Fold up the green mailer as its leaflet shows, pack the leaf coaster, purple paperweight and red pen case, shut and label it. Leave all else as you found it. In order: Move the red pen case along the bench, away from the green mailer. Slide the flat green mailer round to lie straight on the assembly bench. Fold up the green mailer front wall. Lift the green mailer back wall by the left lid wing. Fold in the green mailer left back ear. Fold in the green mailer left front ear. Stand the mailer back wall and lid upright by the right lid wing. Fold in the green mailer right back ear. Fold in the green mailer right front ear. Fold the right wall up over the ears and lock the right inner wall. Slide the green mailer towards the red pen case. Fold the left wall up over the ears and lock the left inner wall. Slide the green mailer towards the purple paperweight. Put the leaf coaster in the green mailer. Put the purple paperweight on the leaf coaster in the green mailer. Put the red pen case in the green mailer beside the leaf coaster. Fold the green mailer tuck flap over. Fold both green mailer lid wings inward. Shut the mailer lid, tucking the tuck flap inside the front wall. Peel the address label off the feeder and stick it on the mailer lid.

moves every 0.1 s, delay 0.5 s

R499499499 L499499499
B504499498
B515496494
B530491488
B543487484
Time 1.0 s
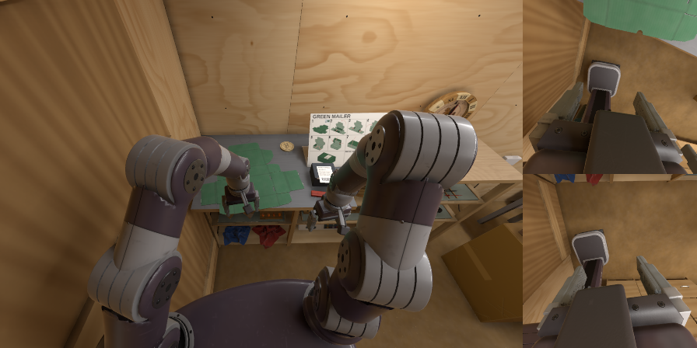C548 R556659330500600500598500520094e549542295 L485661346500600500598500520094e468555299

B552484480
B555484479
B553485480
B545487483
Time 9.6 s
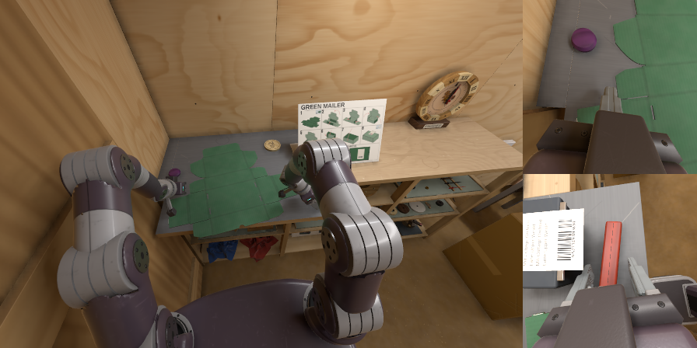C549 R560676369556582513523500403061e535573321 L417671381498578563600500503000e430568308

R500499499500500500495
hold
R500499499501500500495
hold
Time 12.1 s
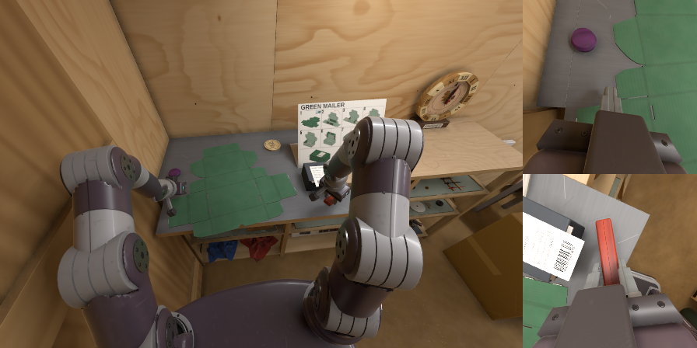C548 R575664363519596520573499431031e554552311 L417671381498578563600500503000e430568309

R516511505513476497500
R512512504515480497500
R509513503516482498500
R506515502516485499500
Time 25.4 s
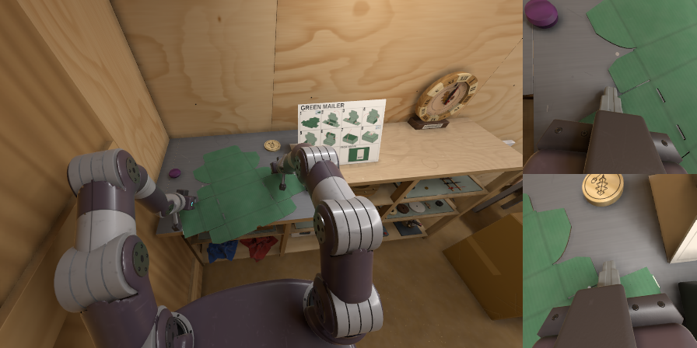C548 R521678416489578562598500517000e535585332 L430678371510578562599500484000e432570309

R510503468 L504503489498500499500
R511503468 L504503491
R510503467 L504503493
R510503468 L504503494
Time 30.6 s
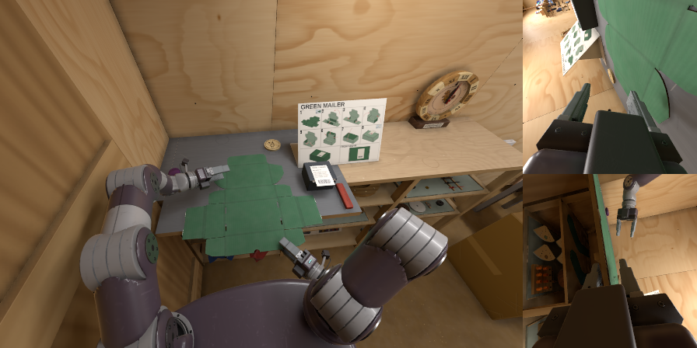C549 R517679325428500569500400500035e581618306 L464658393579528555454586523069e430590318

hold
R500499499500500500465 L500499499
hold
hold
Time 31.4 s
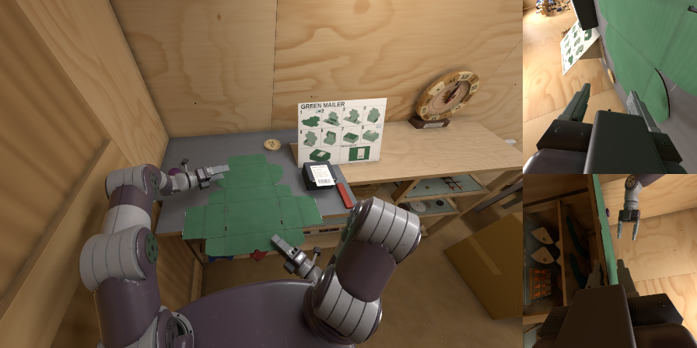C549 R513679327428501569500400500012e572618313 L464658393579528555454586523069e430590318

R516500503
R519499504
R520499505
R519499506
R516499506
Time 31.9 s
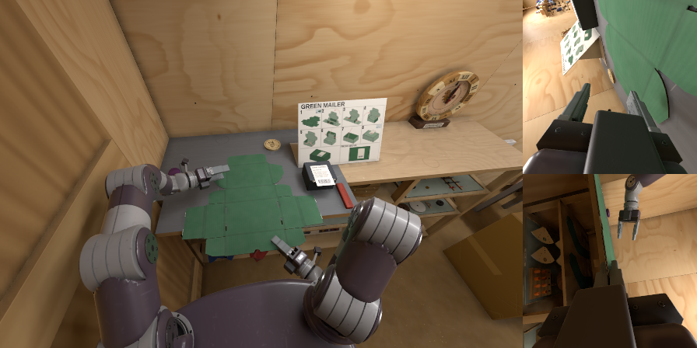C549 R514679327428501569499400501007e576617311 L464658393579528555454586523069e430590318

R513499506500501500500
R509499505
R506499503
R503499501
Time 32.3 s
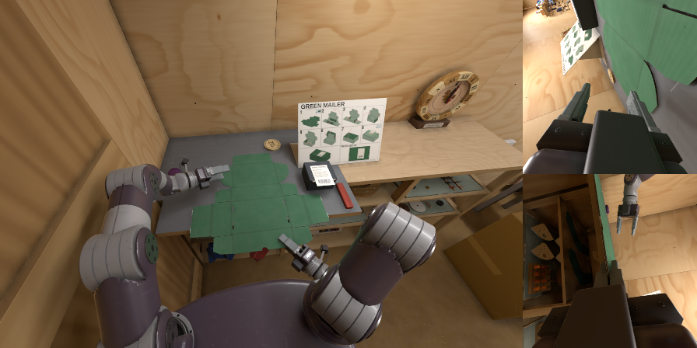C548 R521679329428501569500400501007e582616307 L464658393579528555454586523069e430590318

hold
hold
hold
R500502499505501501500
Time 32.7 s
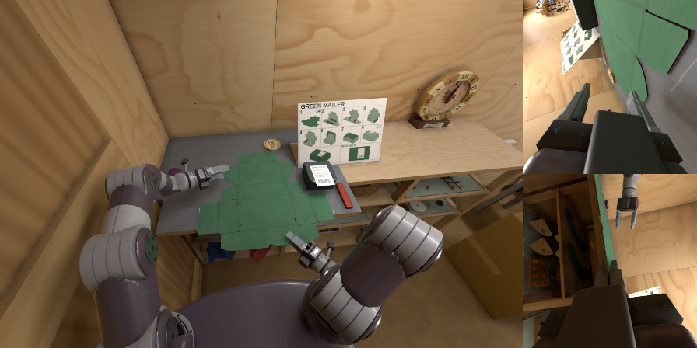C548 R527679332428501570499400501007e585614306 L464658393579528555454586523069e430590318

R500504499509501502500 L499498499
R500507500513500502500 L498498499
R500509500514500502500 L498497500501499501500
R499509500514500502500 L498498500
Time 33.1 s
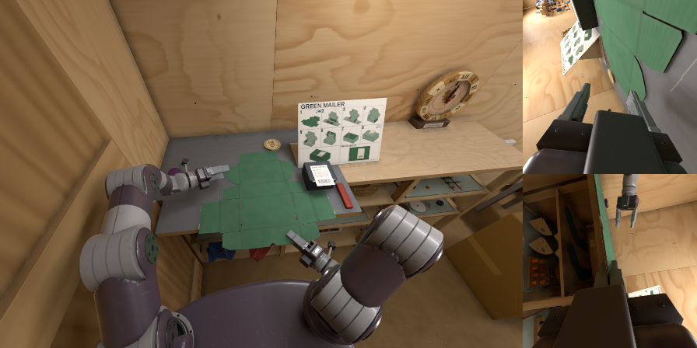C548 R527679332428501570499400501007e586614306 L464658393579528555454586523069e430590318

R499508500513500502500 L498498500
R499506499510500502500 L498498499
R500504499506500501500 L498497499
R500502499 L499498499
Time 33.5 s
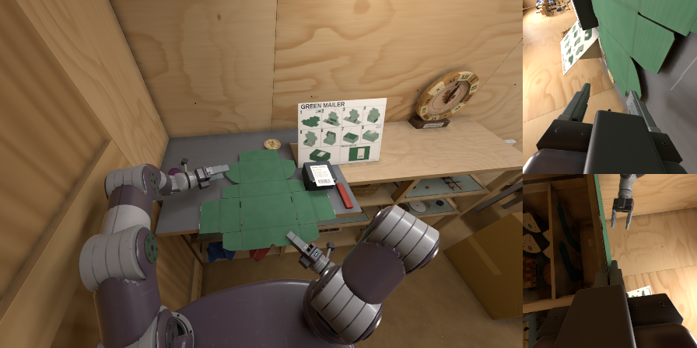C548 R528682333429487569502402483007e584624306 L463658393578528556453586523069e430590318

hold
hold
L502503504499500500500
L506506508497500500500
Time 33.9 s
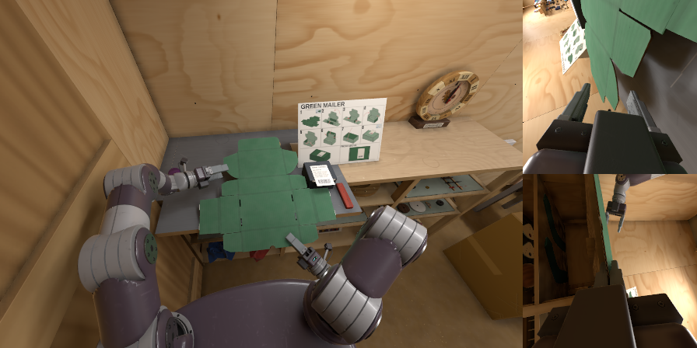C549 R527684333429475566504406467007e582633306 L462657393578528556453585523069e430589318

L511507512496500499500
L515503514497500499500
L519501513498500500500
L520498511
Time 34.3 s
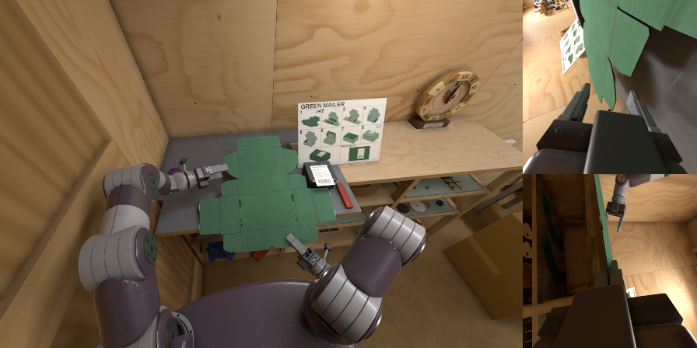C548 R527684333429474566503406467007e582634307 L463658394578528556453585522069e430590318

L516497508
L510497504500499500460
L505498501500500500460
L501499500500500500460
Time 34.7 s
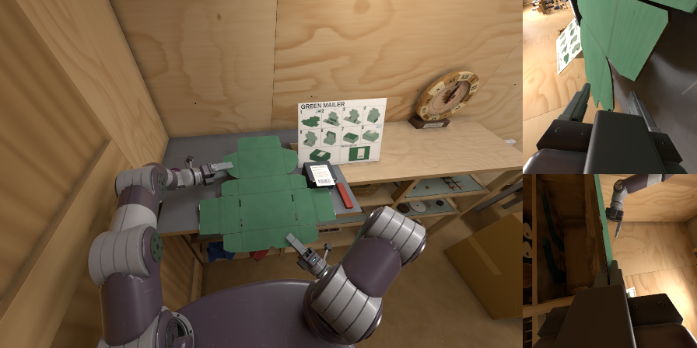C548 R527684333429474566503406467007e582634307 L468660399579530554454587519069e432593321

L500499499500500500469
R499500499
L499499499
L499499499501500500500
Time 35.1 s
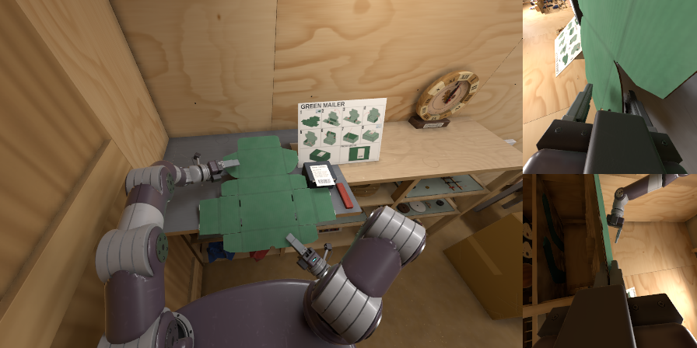C548 R527684333429474566503406467007e581634307 L474659403578531554453587518031e437594322

R500497500492500500500 L499497498505500501500
R500494500484500499500 L499494497509500502500
R500491500477500497500 L499491495512500502500
R499489499473500497500 L499489494514500502500
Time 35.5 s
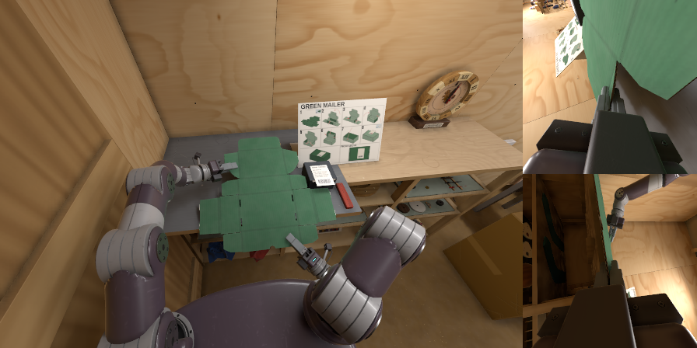C548 R527684333429474566503406467007e581634307 L474659403578531554454587518007e437594322

R499488499472501497500 L500490493516501502500
R499488500471501496500 L500490492516501502500
R499489501471501496500 L500492490516501502500
R499489502470501496500 L501492488517501502500
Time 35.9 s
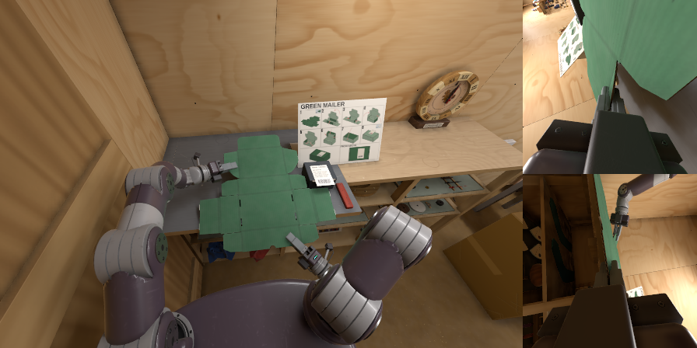C548 R527683333428489569501401486007e584624306 L474657402577526558452583527007e437593321

R498489502470501496500 L502493485519502501500
R498488503472500496500 L503492482520504500500
R498489503476500497500 L504491479521507499500
R498491503481500497500 L504490476521511499500
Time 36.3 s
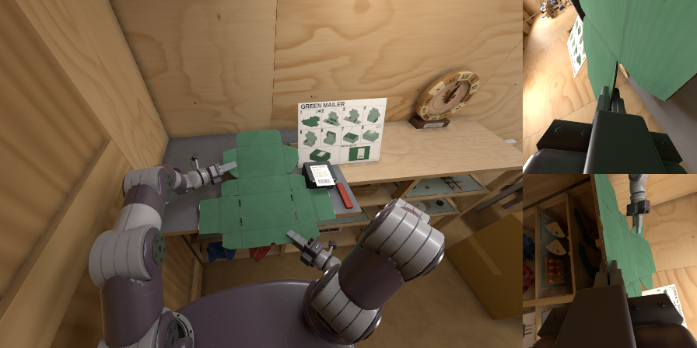C549 R527679333429517568497402521007e585607306 L474654400577516562450575543007e437593320

R499494502487500498500 L505488474522516500500
R500497502492500498500 L505488473521520501500
R500499501495500498500 L505490472520522502500
L504493473518524504500
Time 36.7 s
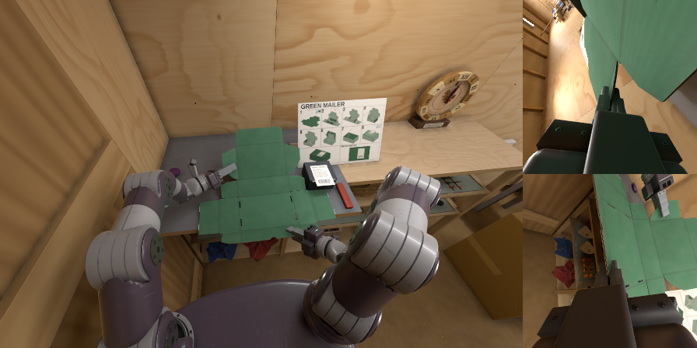C548 R527674334431548554492421561007e574578310 L474650394579497562450557566007e436596319

L504495475514525505500
L503497476511524506510
L504497473507519506506
R500499499 L504496470503513506515
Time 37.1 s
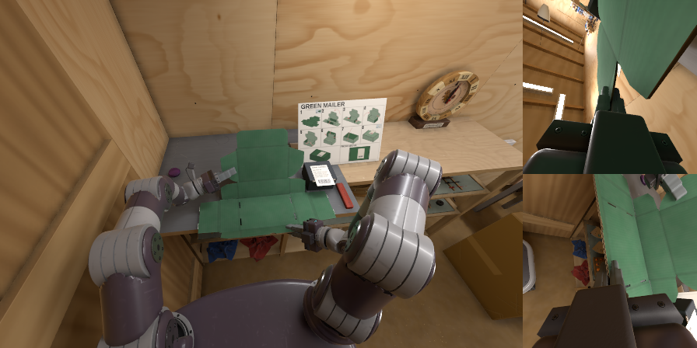C548 R527673335431555547491429570007e571572311 L476646385589482542466536587007e434601319

L505495464
L505498459499502502511
L505505456499501502500
L505513456499502502506
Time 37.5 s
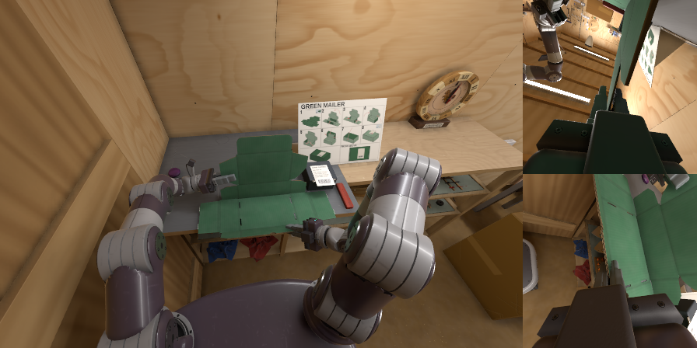C549 R527673335432557546490430571007e570571311 L477645375598483508495516599016e432608321

L505518461500504503500
L504520467501504504500
R500499500499501500500 L502513480501503503500
R500499500497501500500 L500502495499501501500
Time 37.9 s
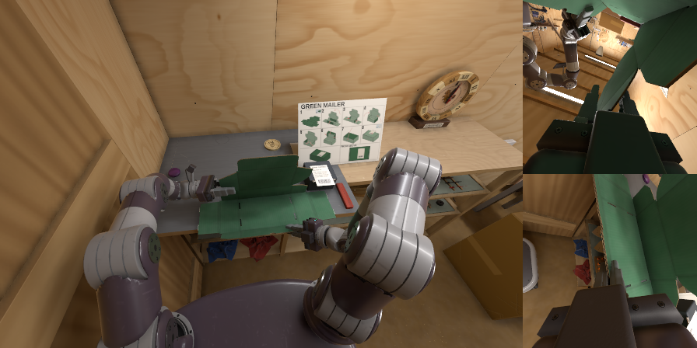C548 R527672334432557546490430571007e570571311 L479645358599488501501515599039e432598317

R500499501495501500500 L498490513496500498500
R499499501493502500500 L496480527494498496500
R499498502487501499500 L495477536492496495500
R500497503481500498500 L495480539489494495500
